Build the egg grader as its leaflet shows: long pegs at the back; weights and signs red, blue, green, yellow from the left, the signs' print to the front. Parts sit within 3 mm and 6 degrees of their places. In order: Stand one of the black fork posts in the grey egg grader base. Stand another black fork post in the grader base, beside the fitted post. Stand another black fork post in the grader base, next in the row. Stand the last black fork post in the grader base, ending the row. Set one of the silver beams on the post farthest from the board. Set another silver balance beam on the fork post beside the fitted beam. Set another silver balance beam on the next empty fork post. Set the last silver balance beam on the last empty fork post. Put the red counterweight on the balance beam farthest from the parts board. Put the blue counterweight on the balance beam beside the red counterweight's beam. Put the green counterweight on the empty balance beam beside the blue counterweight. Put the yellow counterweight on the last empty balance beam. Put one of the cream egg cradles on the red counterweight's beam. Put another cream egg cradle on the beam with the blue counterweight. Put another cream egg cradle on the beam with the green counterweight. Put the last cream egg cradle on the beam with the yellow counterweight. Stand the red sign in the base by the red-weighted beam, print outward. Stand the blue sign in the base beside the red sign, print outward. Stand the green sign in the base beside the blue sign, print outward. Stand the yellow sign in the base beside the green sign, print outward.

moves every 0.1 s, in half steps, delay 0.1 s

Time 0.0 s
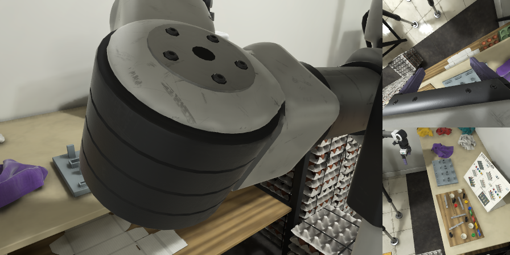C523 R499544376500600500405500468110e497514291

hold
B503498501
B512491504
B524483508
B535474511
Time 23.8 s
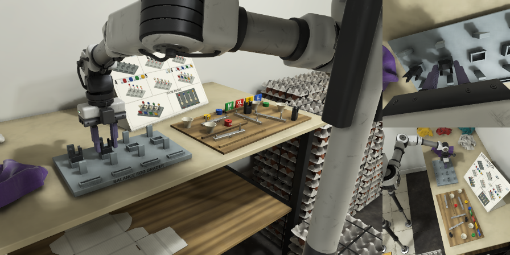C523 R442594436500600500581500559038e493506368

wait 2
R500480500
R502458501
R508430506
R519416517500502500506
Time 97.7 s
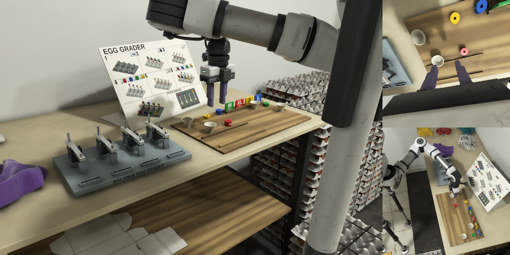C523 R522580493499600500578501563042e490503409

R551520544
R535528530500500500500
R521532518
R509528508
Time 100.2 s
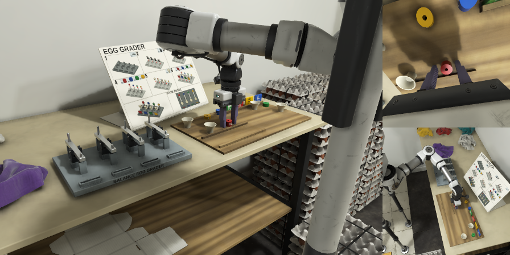C523 R532602501500600500577500563042e493515425

hold
hold
hold
hold
R500500500500500500491
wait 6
R498482499
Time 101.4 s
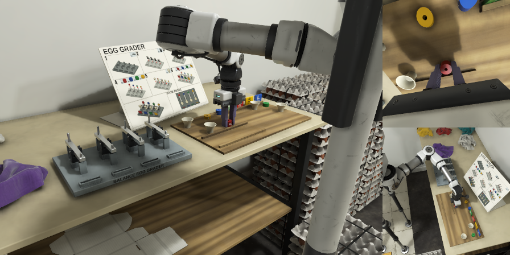C523 R532602501500600500577500563025e493515425

R491462496
R465448480
R438450462
R415458450
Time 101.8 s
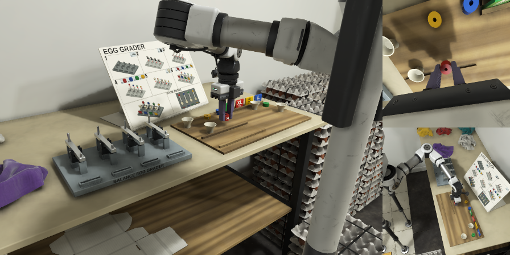C523 R527595499500600500577500563025e492511422

R406468446500502500500
R404476445e489492416
R402480444
R402482444498502499500
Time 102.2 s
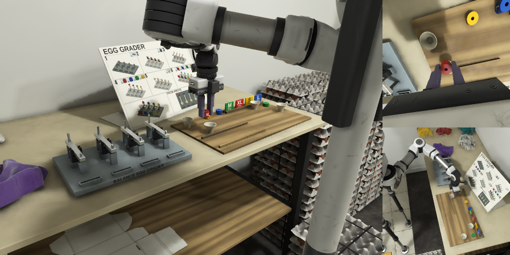C523 R509588488500600500578500563025e489507405

R402480444
R405480443
R403480442
R402482444499502502500
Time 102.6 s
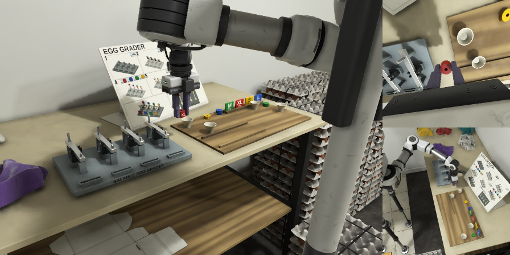C523 R489584476501600500579500562025e489506390

R402482444
R402480444
R402480444
R402480444500502500500
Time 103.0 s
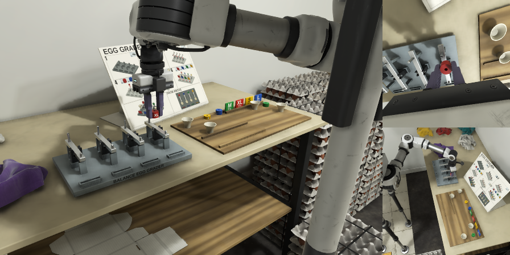C523 R469580465500600499579500561025e490505380

R402482444
R403480442
R402480444
R402480444499502502500
